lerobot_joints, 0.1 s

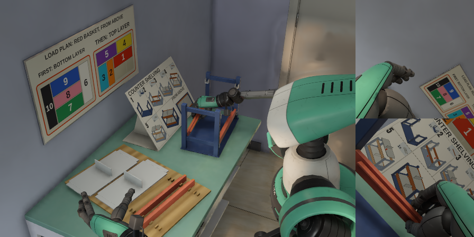R joints 108 113 -117 85 141 -17 -70, 400 -691 875, 39 -19 -90, 92 -2 40, 8, tips 15 35 124, 22 59 125, 4 57 125, -12 56 122, -27 56 110. L joints 39 24 9 109 76 -64 65, 572 186 1191, 17 -98 5, -98 -17 6, 96, tips 15 12 123, 21 -106 124, 4 -106 125, -13 -107 122, -28 -104 102. Torso joints 230. Base. Camera 314 899 1886, 9 -84 -54, -99 -10 -2
{"right_j1.pos": 107.7, "right_j2.pos": 113.3, "right_j3.pos": -117.4, "right_j4.pos": 85.3, "right_j5.pos": 140.6, "right_j6.pos": -17.2, "right_j7.pos": -70.4, "right_grip.pos": 8, "right_thumb_x.pos": 14.8, "right_thumb_y.pos": 34.6, "right_thumb_z.pos": 124.0, "right_index_x.pos": 21.6, "right_index_y.pos": 58.8, "right_index_z.pos": 124.6, "right_middle_x.pos": 4.3, "right_middle_y.pos": 56.5, "right_middle_z.pos": 124.7, "right_ring_x.pos": -12.3, "right_ring_y.pos": 55.6, "right_ring_z.pos": 121.8, "right_little_x.pos": -27.2, "right_little_y.pos": 56.5, "right_little_z.pos": 109.6, "left_j1.pos": 38.9, "left_j2.pos": 24.0, "left_j3.pos": 9.2, "left_j4.pos": 108.7, "left_j5.pos": 76.1, "left_j6.pos": -63.6, "left_j7.pos": 65.5, "left_grip.pos": 100, "left_thumb_x.pos": 15.1, "left_thumb_y.pos": 12.0, "left_thumb_z.pos": 123.1, "left_index_x.pos": 21.1, "left_index_y.pos": -105.6, "left_index_z.pos": 124.2, "left_middle_x.pos": 4.0, "left_middle_y.pos": -106.2, "left_middle_z.pos": 125.3, "left_ring_x.pos": -12.6, "left_ring_y.pos": -106.9, "left_ring_z.pos": 121.5, "left_little_x.pos": -28.1, "left_little_y.pos": -104.4, "left_little_z.pos": 102.2, "t1.pos": 229.7, "forward.pos": 0.0, "left.pos": 0.0, "turn_left.pos": 0.0}

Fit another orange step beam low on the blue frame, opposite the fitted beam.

{"right_j1.pos": 109.3, "right_j2.pos": 113.0, "right_j3.pos": -119.4, "right_j4.pos": 84.6, "right_j5.pos": 141.3, "right_j6.pos": -17.1, "right_j7.pos": -71.6, "right_grip.pos": 0, "right_thumb_x.pos": 14.8, "right_thumb_y.pos": 42.6, "right_thumb_z.pos": 121.0, "right_index_x.pos": 21.2, "right_index_y.pos": 53.4, "right_index_z.pos": 122.8, "right_middle_x.pos": 4.6, "right_middle_y.pos": 53.4, "right_middle_z.pos": 123.5, "right_ring_x.pos": -12.3, "right_ring_y.pos": 52.6, "right_ring_z.pos": 120.8, "right_little_x.pos": -27.9, "right_little_y.pos": 57.3, "right_little_z.pos": 109.7, "left_j1.pos": 39.0, "left_j2.pos": 23.9, "left_j3.pos": 9.1, "left_j4.pos": 108.7, "left_j5.pos": 75.9, "left_j6.pos": -63.5, "left_j7.pos": 65.5, "left_grip.pos": 100, "left_thumb_x.pos": 15.1, "left_thumb_y.pos": 12.0, "left_thumb_z.pos": 123.1, "left_index_x.pos": 21.1, "left_index_y.pos": -105.6, "left_index_z.pos": 124.2, "left_middle_x.pos": 4.0, "left_middle_y.pos": -106.2, "left_middle_z.pos": 125.3, "left_ring_x.pos": -12.6, "left_ring_y.pos": -106.9, "left_ring_z.pos": 121.5, "left_little_x.pos": -28.1, "left_little_y.pos": -104.4, "left_little_z.pos": 102.2, "t1.pos": 229.6, "forward.pos": 0.1, "left.pos": 0.2, "turn_left.pos": 0.0}
